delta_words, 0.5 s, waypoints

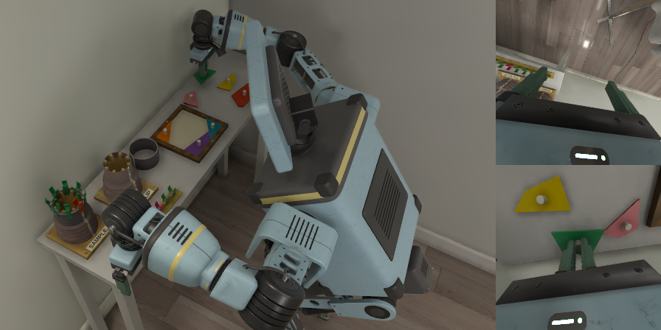R -104 1208 1441, 0 100 0, -42 0 -91, 11. L -185 985 519, 0 100 0, -37 0 -93, 110. Base. Camera 1267, 4 77 64, 100 -5 0

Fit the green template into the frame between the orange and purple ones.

R left 14 up 11 near 97 ccw 32 close 11 B500500500
